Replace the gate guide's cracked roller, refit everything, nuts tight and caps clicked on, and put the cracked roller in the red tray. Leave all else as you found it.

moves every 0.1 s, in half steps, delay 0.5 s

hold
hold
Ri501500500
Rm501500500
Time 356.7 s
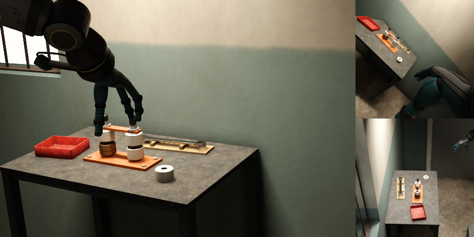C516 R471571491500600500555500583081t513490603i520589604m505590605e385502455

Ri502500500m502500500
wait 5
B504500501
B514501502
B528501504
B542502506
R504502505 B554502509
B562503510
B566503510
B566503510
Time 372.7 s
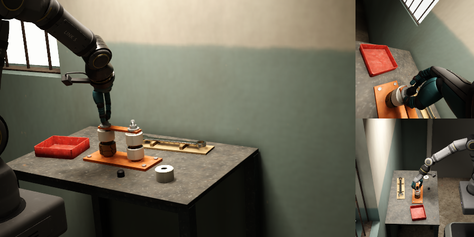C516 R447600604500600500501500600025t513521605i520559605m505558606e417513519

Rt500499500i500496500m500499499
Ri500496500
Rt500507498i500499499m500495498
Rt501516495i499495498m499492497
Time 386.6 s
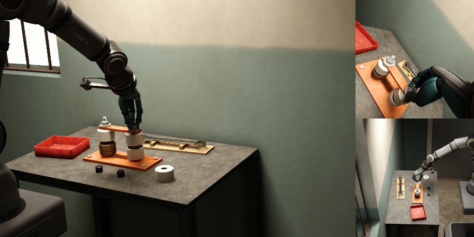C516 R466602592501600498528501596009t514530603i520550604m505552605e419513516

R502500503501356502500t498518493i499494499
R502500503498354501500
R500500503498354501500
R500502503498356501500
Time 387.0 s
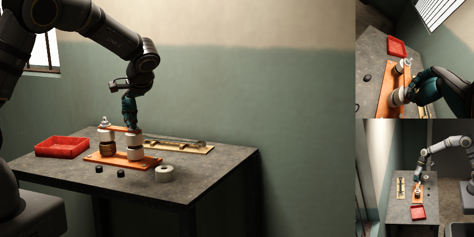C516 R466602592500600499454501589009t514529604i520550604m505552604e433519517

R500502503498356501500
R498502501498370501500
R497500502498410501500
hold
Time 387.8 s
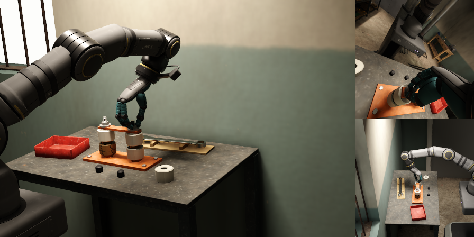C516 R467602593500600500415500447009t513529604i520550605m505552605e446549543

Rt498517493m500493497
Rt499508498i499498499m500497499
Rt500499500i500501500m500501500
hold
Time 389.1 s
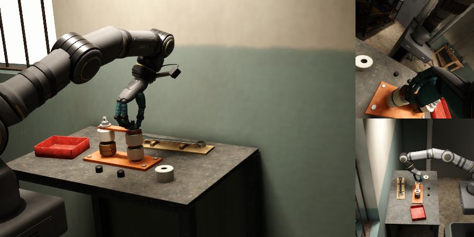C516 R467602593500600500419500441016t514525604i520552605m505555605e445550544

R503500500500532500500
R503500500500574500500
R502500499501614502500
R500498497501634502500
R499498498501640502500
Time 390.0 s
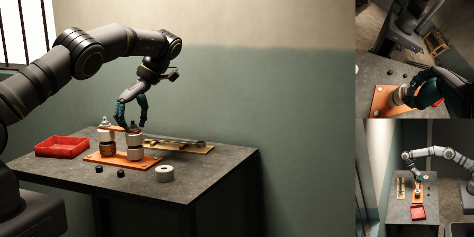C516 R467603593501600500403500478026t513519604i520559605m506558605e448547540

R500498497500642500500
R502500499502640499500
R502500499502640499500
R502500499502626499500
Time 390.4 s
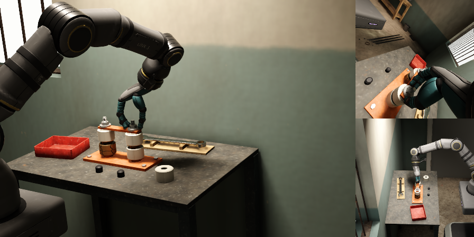C516 R467602593500600500416500554026t513519604i520559605m506558605e446532525

R502500499502608499500
R502498499502590499500
R501498502500580500500
R500498503500576500500
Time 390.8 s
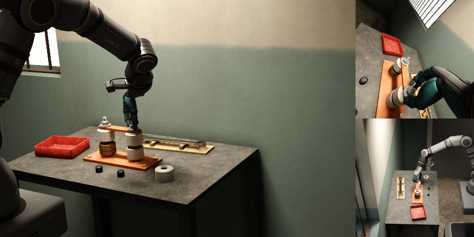C516 R467603593500600499491501600026t513519604i520559605m506558605e429517515

R500498503501574502500
R500498503503574500500
R501498502502580499500
R504498502499600498500
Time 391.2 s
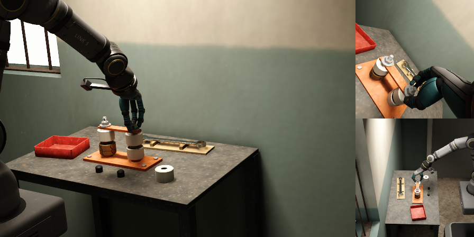C516 R467603592500600499541501591026t513519604i520559605m506558605e419513516

R504498502499620498500
R504496502500636497500
R503498500500642497500
R501498502500642497500
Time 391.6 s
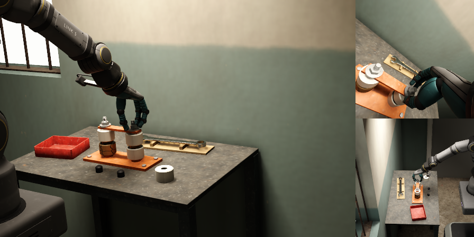C516 R466603592499600500575501566027t513519604i520559605m506559605e411512520

R500500500499642498500
R498502501498640501500
R498502501498640501500
R498502501500640503500
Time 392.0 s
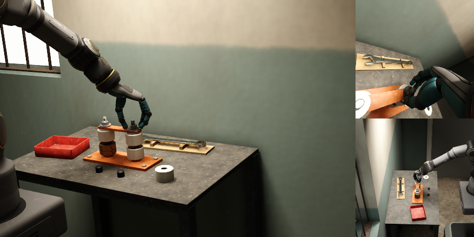C516 R467602593499600500600501507027t513519604i520559605m506559605e405515529

R499502498500640500500
R499500498501640502500
R500500497498628501500
R502498499500588503500
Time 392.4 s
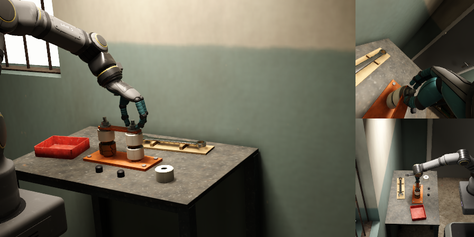C516 R467602593500600500574500432027t513519604i520559605m506559605e404526545

hold
hold
hold
hold
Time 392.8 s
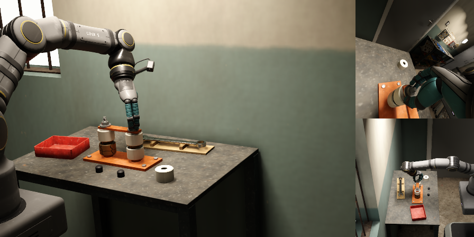C516 R467602593501600500494500400027t513519604i520559605m506559605e418544558

hold
hold
hold
hold
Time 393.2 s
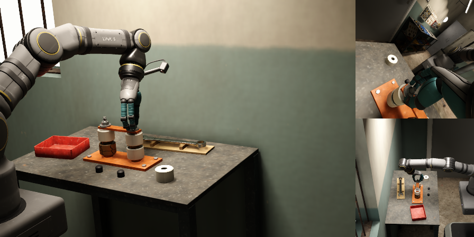C516 R467602593500600500474500403027t513519604i520559605m506559605e422548558

Rt500504500i500496500m500496500
Rt500509500i500490500m500490500
Rt500502500i500499500m500499500
R502500499t501507498i499497499m500497498
R502500499t501510497i499497498m499495497
Rt501512496i499494498m499493497
hold
Rt501511497m500492498
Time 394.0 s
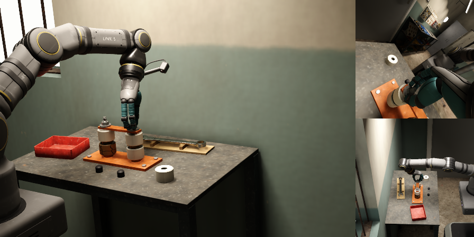C516 R467602593500600500475500403018t513524604i520554606m506555606e422548558

R502498499500488500500
R502498499500448500500i499495499m500492497
R502498499500406500500t501512497m500491497
R500500500500374500500
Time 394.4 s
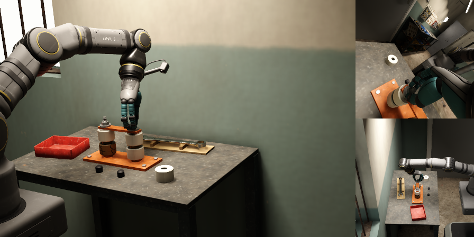C516 R467602593500600500475500403014t513527603i520553605m505555605e422548558

R500498500500362500500
R500498500499358498500t499512496m500490496
R499498498499356498500
R498500497499356498500t497511496
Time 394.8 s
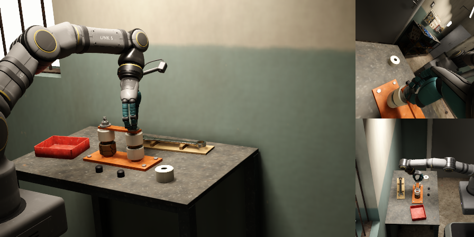C516 R467602593500600500488500401013t513527604i519551604m505555606e421546558

R498500497500356500500t495511496i500499500
R496500495500358500500t493510496i500498499
R496500495500358500500t496509497m499493497
R497500492500360500500
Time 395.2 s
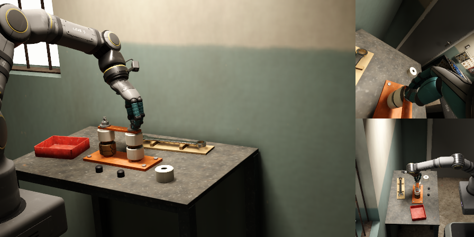C516 R468602593500600500568500426010t517529604i519549604m506554606e405530550

R497500492498366501500
R498500491500386500500
R501500492500406500500
R504500492502422499500
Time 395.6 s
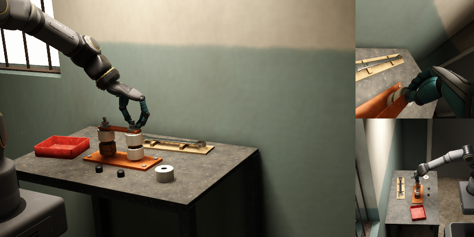C516 R467602594500600500599500488006t519532603i519547603m506553605e402520538

R507500492500426500500
R507500492500426500500
R508500494500424500500
R508500494501422502500
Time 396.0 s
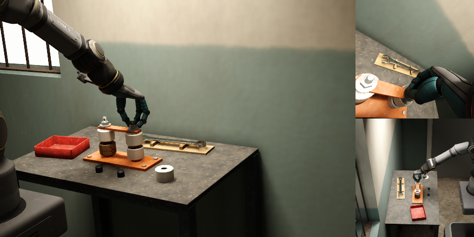C516 R466602593500600500578501562004t520535602i519548603m505555606e409513522

R508498497501410502500
R508498497501390502500
R508498497501372502500
R510498497502362503500
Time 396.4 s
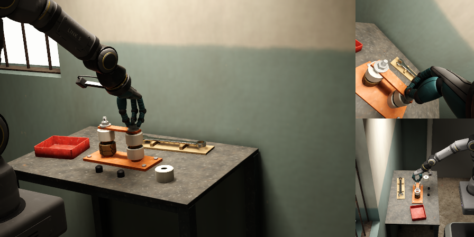C516 R466602593500600499551501586003t521536601i519548603m505555606e414512518

R510498497501360502500
R510500497501360502500
R512500499500360500500
R510500500500360500500
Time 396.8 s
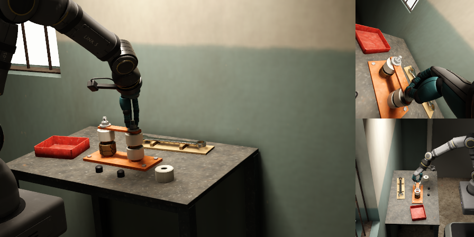C516 R466602593501600499500501600001t522537601i519548603m505554605e424515516

R511500502500360500500
R510500503498360501500t492501500
R508500504498358501500
R506502505498360501500
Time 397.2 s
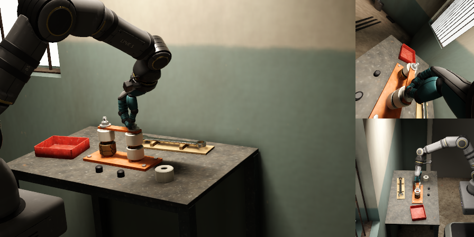C516 R466602593500600500428500570000t522537601i519548603m505553605e439524519

R505500504498386501500
R504500505498430501500
hold
hold
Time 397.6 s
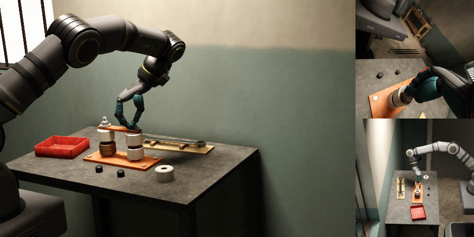C516 R466602592500600500400500498000t523539600i519548603m505554606e448539531

hold
Rt494499500
Rt493497501i500499500m500493497
Rt492490503i500504501m500498498
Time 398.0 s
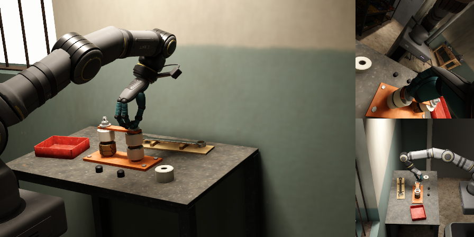C516 R467602592499600500418499442000t522539600i519549604m505555606e446550544

Rt491483504i501508501m501502499
Rt491482504i501509501m501504499
Rt490482503m501503500
Rt493489501
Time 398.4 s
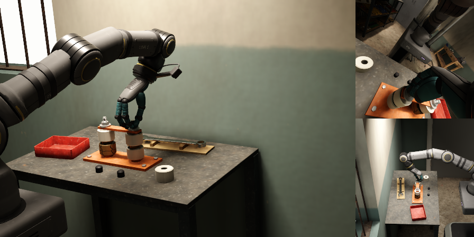C516 R467602592500600499420499441000t522539600i519549604m505555606e446550545

Rt498497500
Rt501501500
hold
Rt501502500
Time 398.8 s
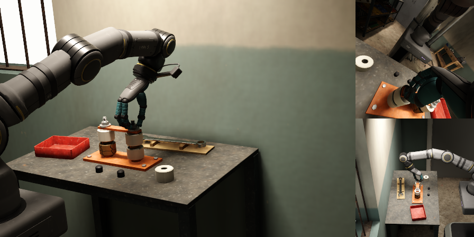C516 R467602593500600500420500441020t515524604i520556605m506557605e445551545

R499500498502528499500
R500500500502570499500
R502500499502612499500
R502498499500632500500
R502498499501640502500
R499498498501642502500
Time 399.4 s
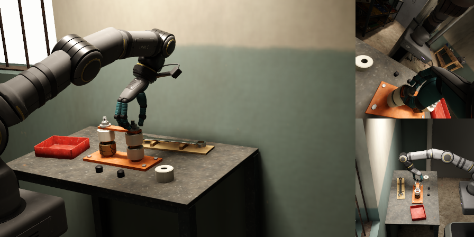C516 R467602593500600500419499441026t513519605i520558605m506559605e445551545

R500498497501644502500
R500498497501642502500
R502498499501642502500
R502498499501642502500
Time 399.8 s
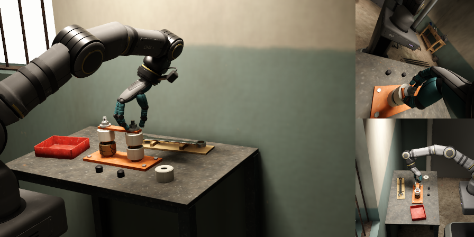C516 R467603593501600500401501485026t513520605i520558605m506559605e448544536

R502500499500642500500
R502500499502642499500
R502500499502628499500
R502500499502608499500
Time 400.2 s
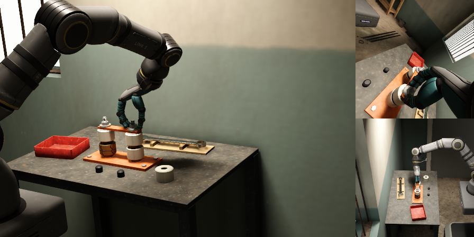C516 R467602593500600500421500561026t513520605i520558605m506559605e444529522

R502498499500590500500
R501498502500582500500
R500498503500576500500
R500498503502574499500
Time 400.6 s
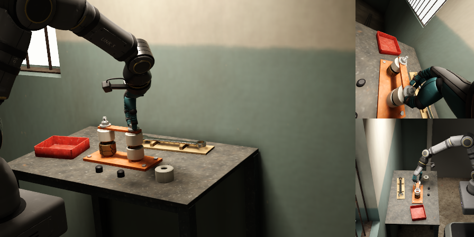C516 R467602593499600499489501599026t513520605i520558605m506559605e429517515

R500498503502574499500
R501498502502578499500
R504498502500598500500
R504498502499618498500
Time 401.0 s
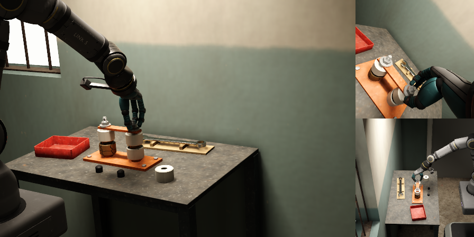C516 R467603592499600499550501586026t513520605i520558605m506559605e415513517

R504496502500634497500
R504496502499642496500e468548598
R503498500500644497500
R498500501500642500500
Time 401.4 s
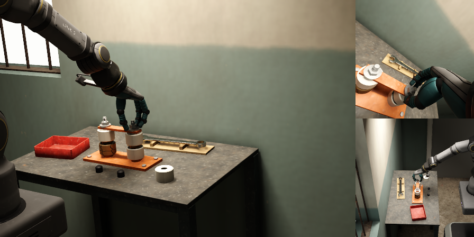C516 R466603592499600500578501563026t513520605i520558605m506559605e410513521

R498502501500640500500
R497502500500640500500
R499502498498640501500
R499502498500640503500
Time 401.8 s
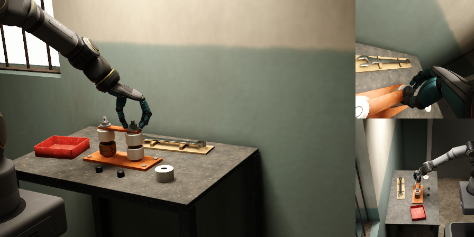C516 R467602592500600500600500499026t513520605i520558605m506559605e404517532

R500500500500640503500
R502500499500630503500
R502500499500592503500
hold
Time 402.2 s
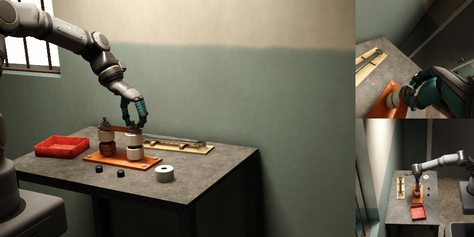C516 R467602593501600501568500427026t513520605i520558605m506559605e405529549

hold
R499498498500504500500
hold
hold
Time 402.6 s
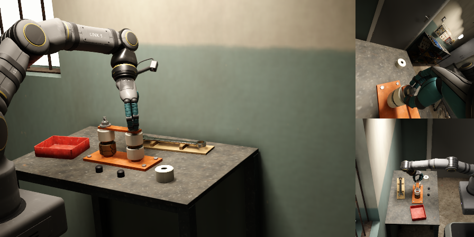C516 R467602593501600500488500401026t513520605i520558605m506559605e420547559

Rt500501500i500501500m500499500
Rt500506500i500495500m500494500
Rt500510500i500490500m500490500
Rt500504499i499499500m499499499
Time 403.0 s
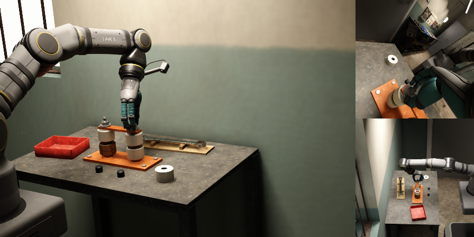C516 R467602593500600500475500403026t513520605i520558605m506559605e422548559

Rt501507498i499498499m499497498
Rt501512496i499498499m499495497
Rt501513496i499496499m500495498
Rt501513496i500495499m500495499
Rt501513496
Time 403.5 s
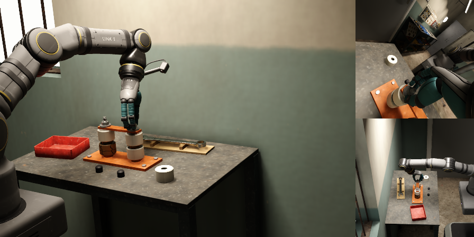C516 R467602593500600500474500403018t513524605i520555605m506555606e422548559

R502498496500472500500
R503498498500430500500i499496499m500495499
R500498497500388500500
R500498497500366500500t501513496
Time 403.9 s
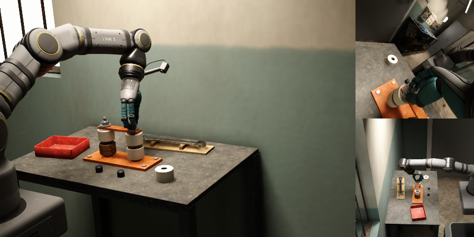C516 R467602593500600500474500403013t513527604i519552605m505552604e422548559

R500498497500360500500
R503498498499358498500m500496498
R503500498499358498500
R504500499499358498500
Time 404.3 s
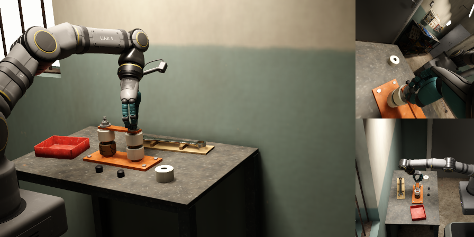C516 R467602593500600500494500400012t513527604i520551604m505551604e416543558

R504500499500358500500
R504500499500360500500
R503500500500360500500
R503500500501364502500
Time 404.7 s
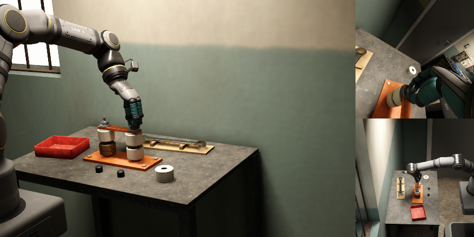C516 R467602593500600500559500419011t513527604i519552605m505550604e406532551

R503500500501376502500
R503500500503396500500
R503500500502414499500
R504500502502424499500
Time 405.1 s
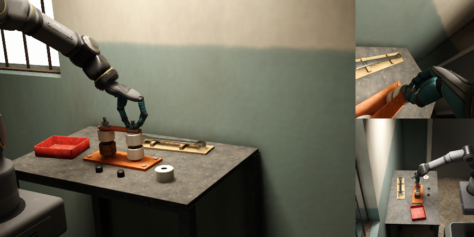C516 R467602593500600499600500497011t513527604i519551604m505550604e403516532

R506500501500426500500
R506500501500426500500
R504500502501424502500
R502500503501420502500t500513496i499493498m500496499
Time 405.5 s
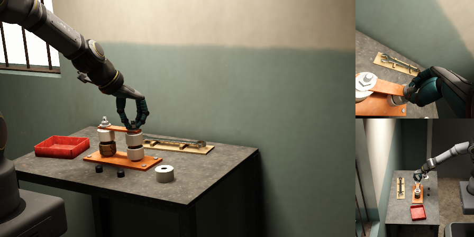C516 R467602592499600499583501556011t513528604i519552605m505550604e408513522

R502500503502402503500
R502500503502382503500
R502500503501366504500
R502500503501360504500
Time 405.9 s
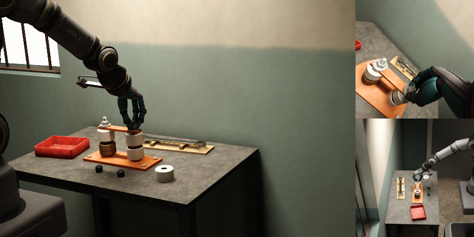C516 R467602592501600499547501588011t514528604i520553605m505550604e417513516

R501500502501358504500
R501500502501360504500
R500500500500360503500
R500500500498360501500
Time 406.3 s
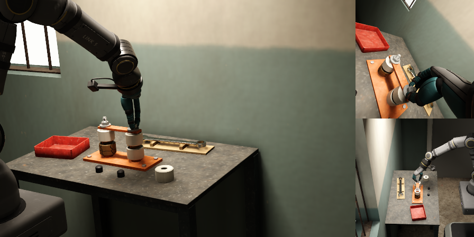C516 R467602592501600499502501600010t514529604i519553605m505550604e425515516

R500500500498358501500
R502502499497358502500
R500502497497360502500
R500502497497368502500
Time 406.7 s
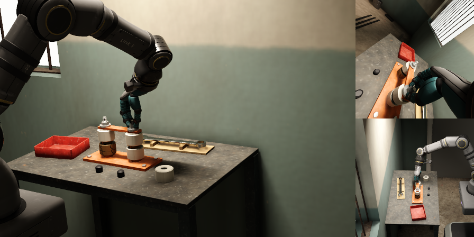C516 R467602593501600500430501571010t513528604i519552605m505550604e440525521

R500500497497404502500
hold
hold
hold
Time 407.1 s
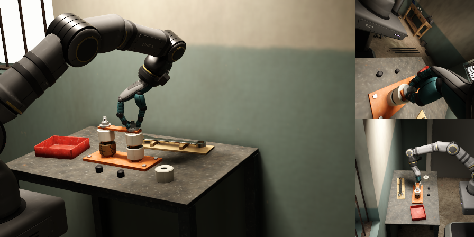C516 R467602593501600501401501489010t513528604i519552605m505550604e448544538

hold
Rt500510497i500495499
Rt500503499i500498500m500499500
Rt500499500i500501500m500501500
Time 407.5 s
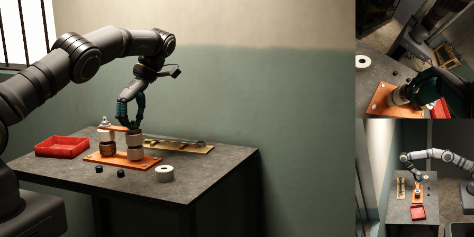C516 R467602593500600501418500442010t513528604i519552605m505550604e445550545

Rt500499500m500502500
Rt500499500i500502500m500502500
Rt500498500i500503500m500503500
R502500499500500500500t500495500i500506500m500506500
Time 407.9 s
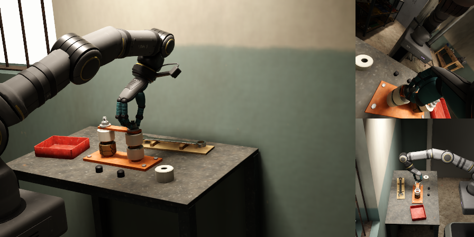C516 R467602593500600500420500440011t513528604i520552605m505550604e445550545

Rt500494500i500507500m500507500
Ri500504500m500505501
Rt500498500i500500501m500502501
Ri500499500
